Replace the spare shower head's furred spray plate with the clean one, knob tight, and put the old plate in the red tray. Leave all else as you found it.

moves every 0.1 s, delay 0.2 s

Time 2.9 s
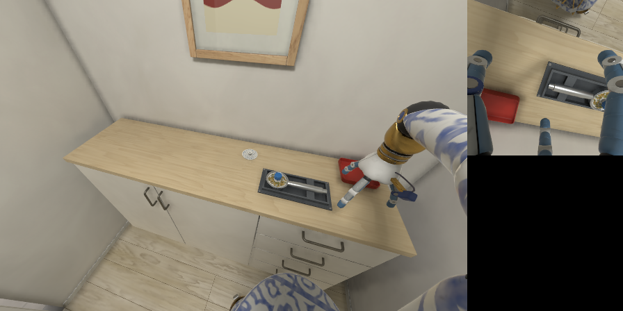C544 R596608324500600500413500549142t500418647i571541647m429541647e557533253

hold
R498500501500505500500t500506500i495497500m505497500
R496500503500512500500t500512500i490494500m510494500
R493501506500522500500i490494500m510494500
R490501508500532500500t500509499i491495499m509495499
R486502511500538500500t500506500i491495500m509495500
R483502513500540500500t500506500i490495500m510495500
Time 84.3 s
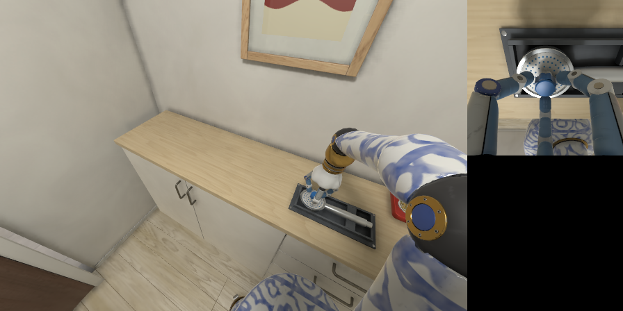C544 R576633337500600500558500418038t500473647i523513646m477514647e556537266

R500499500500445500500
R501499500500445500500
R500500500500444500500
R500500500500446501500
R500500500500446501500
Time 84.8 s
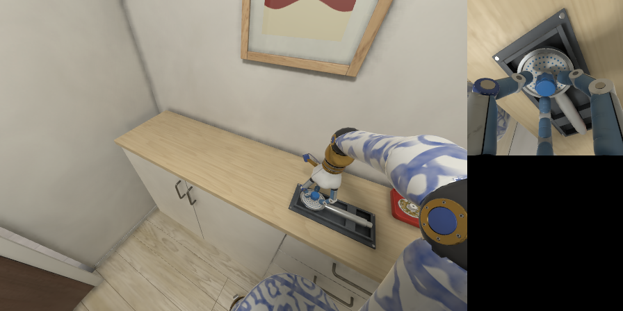C544 R576633337500600500598500521039t500473647i524514646m476514647e559537265

R500500500501445500500
R500500500501445500500
R500500500500445500500
R500500500500445500500
R500500500500444500500
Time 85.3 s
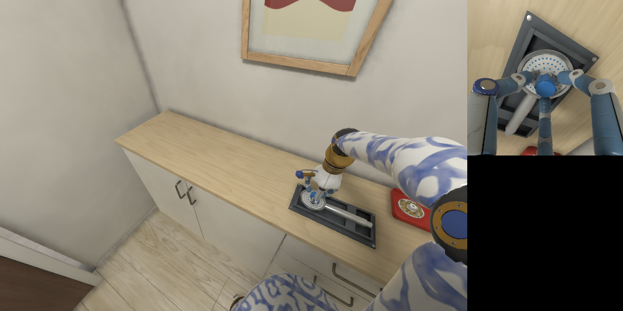C544 R576633337500600501533500594039t500473647i524514646m476514647e561537264

R500500500500445500500
R500500500500445500500
R500500500500445500500
R500500500500445500500
R500499500500445500500
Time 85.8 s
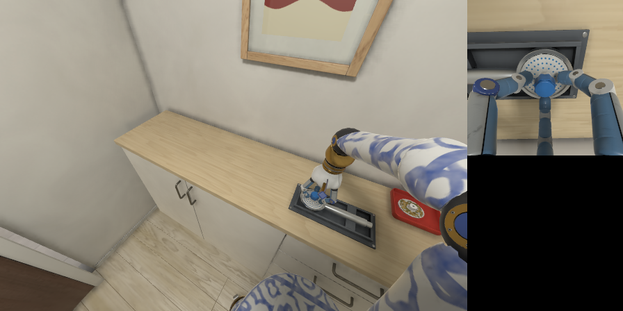C544 R576633337500600500435500576039t500473647i524514646m476514647e564537264

R500499500500445500500
R500500500500445500500
R500500500501446500500
R500500500501445500500e510502497
R500500499500445500500
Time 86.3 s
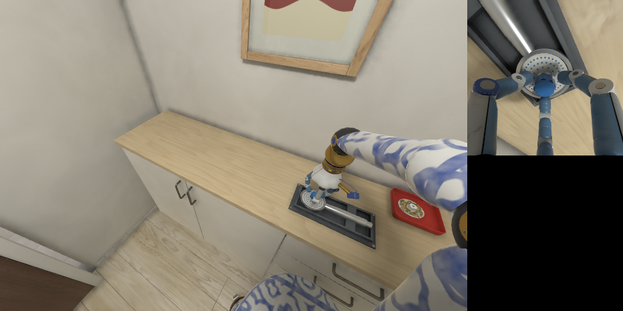C544 R576633337500600500402500482039t500473647i524514646m476514647e568538263

R500500500500452500500
R500500500500461500500
R500500500500478500500
hold
hold
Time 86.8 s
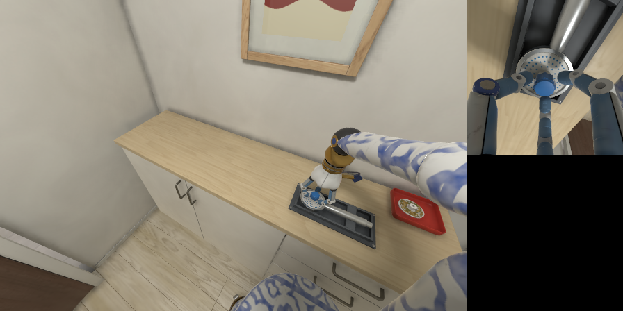C544 R576633337500600500441500419039t500473647i524514646m476514647e572539262

hold
hold
R500500499500501500500t500505500i496497500m505497500
R500500499500502500500t500511500i491494500m510494500
R500499500500503500500t500512500i490494500m511494500
R500499500500506500500t500501500i499500500m502499499
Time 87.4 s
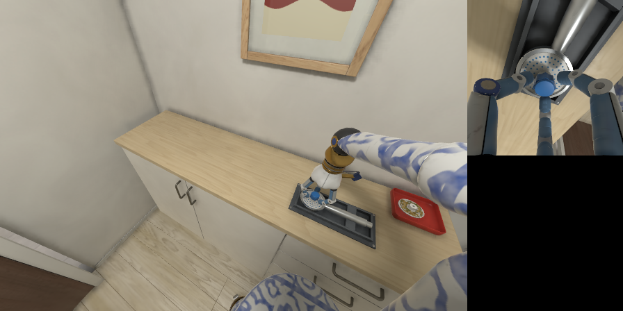C544 R576633337500600500442500418035t500475647i522513647m478513647e572539262

R500500500500517500500t500503497i496498497m505497496
R500501500500530500500t500508495i490495494m510493493
R500500500500543500500t500510495i488493493m512491493
R500499499500551500500i489494494
R500499499500554500500m510492494
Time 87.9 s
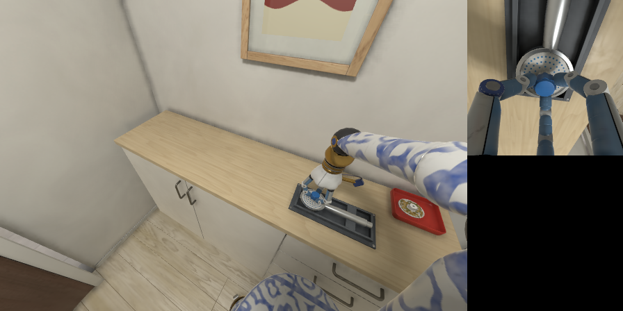C544 R576633337500600500413500451026t500479646i518510646m483511646e570538263

R500499500500555500500
R500499500499555500500
R500499500499555500500
R500500499500554500500
R500499499500555500500
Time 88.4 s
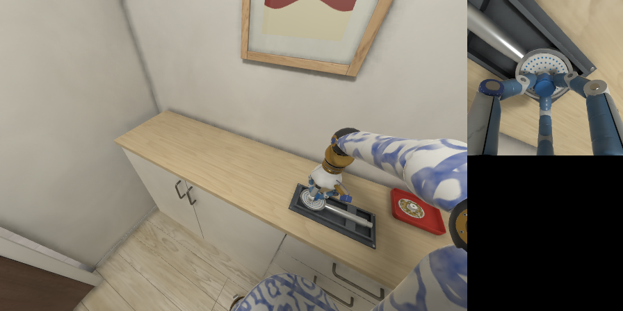C544 R576633337500600500409500541025t500479646i518510645m483510646e566538263

R500499499500555500500
R500500500500555500500
R500500500500555500500
R500500499500556500500
R499499499500555500500
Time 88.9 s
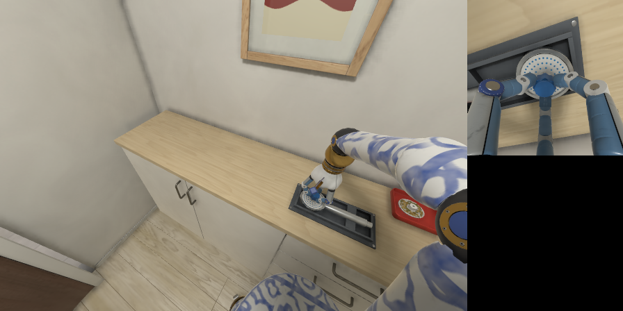C544 R576633337500600500500500600025t500479646i517510645m483510646e562537264

R499499499500555500500i491493496m510491495
R500500500500555500500
R500500500500556500500
R499499499500555500500
R499499499500555500500
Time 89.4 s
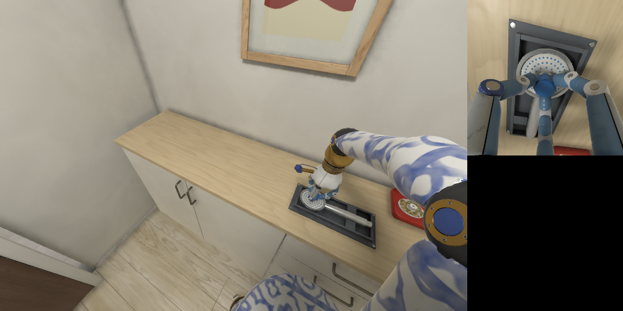C544 R576633337500600500586500551025t500479646i518510646m482510646e559537265

R500499500500554500500
R500500500500554500500
R500499500500555500500
R500499500500555500500
R500499500500556500500
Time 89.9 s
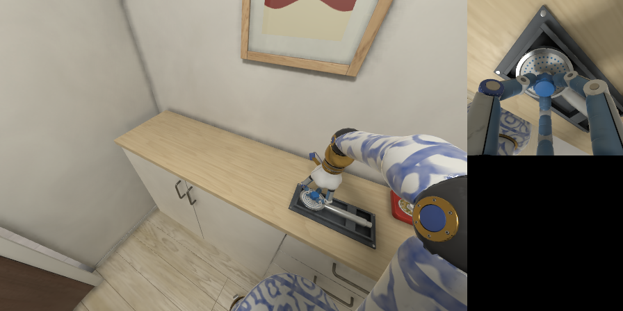C544 R576633337500600500588500452025t500479646i518510646m483510646e557537266

R499499499500555500500i490493495m509491495
R500499499500548500500
R500499500500538500500
R500499500500522500500
hold
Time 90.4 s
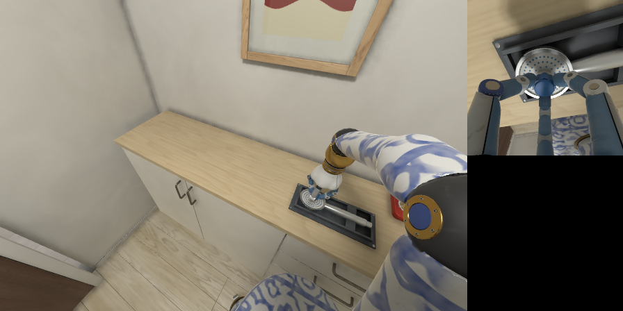C544 R576633337500600500520500402025t500478646i518509646m483510646e555537266

R500499500500501500500
hold
Rt500508496i493495496m506493496
R500499500500499500500t500503499i498498499m502498499
R500499500500498500500t500499500i501500500m499500500
R500500500500497500500t500499500i501501500m499501500
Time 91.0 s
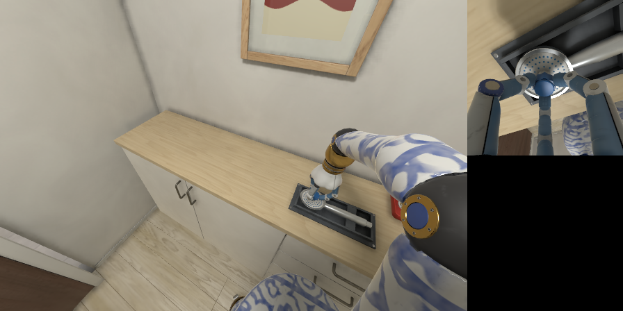C544 R576633337500600500507500400026t500478646i518509646m482510646e555537266

R500500499500494500500t500498500i502501500m499501500
R500499499500483500500t500498500i502501500m498501500
R500499500500470500500t500497500i503501500
R500500500500458500500t500498500i502501500m498501500
R500500500500449500500t500499500
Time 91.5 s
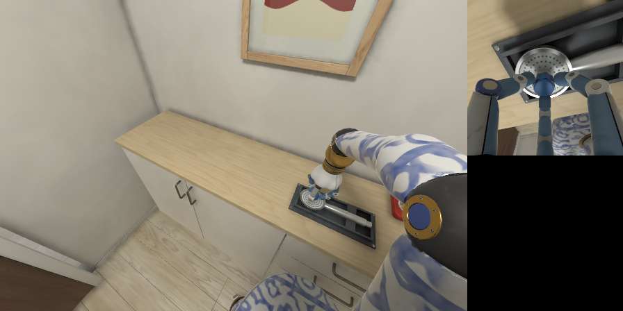C544 R576633337500600500527500404031t500475647i520511646m480511646e555537266

R500500500500445500500i501501500m498502500
R500500500500446500500
R500500500500446500500i501501500
R500499500501445500500m499501500e508500497
R500499500500445500500
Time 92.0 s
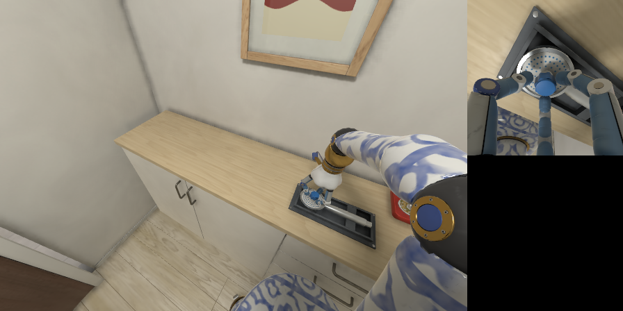C544 R576633337500600500598500478036t500473647i522512646m478513646e557537265

R501500499500446500500
R500500500500445500500
R500500500500444500500
R500500500500444500500
R500500500500444500500
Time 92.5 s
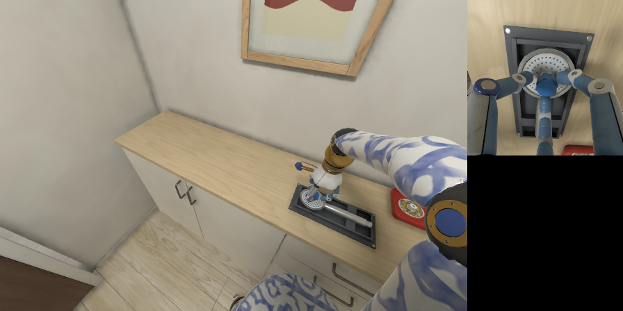C544 R576633337500600500568499573037t500473647i523513646m477514646e560537264

R500499500500446500500
R500499500499445500500
R500500500499446500500
R500500500500445501500
R500500500500445501500
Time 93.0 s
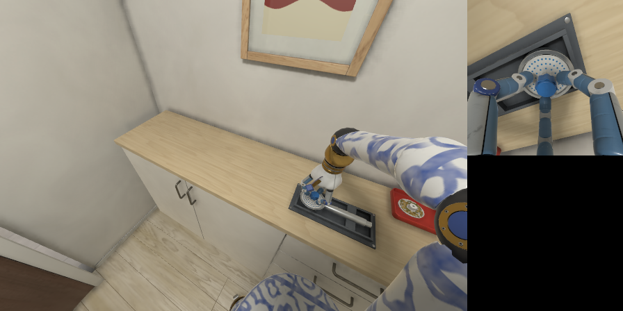C544 R576633337500600500480500598037t500473647i523513646m477514646e562537264

R500500500500445500500
R500500500500446500500
R500499500500445500500
R500499500501445500500
R500500500501445500500
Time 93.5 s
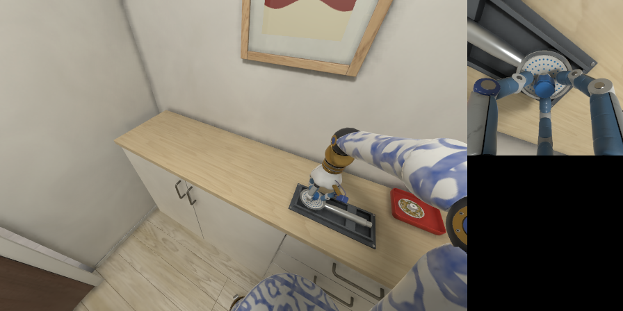C544 R576633337500600500403500523037t500473647i523513646m477514646e566538263

R500500500500445500500
R500500500500446500500
R500500500500452500500e511502498
R500500499500462500500
R500500500500478500500
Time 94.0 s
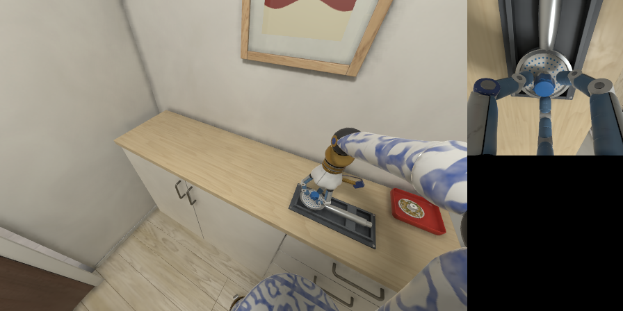C544 R576633337500600500423500436037t500473647i523513646m477514646e569538263

R500500500500492500500
hold
hold
R500499500500502500500t500503500i499500500m502499500
R500499500500503500500t500508500i494497500m507496500
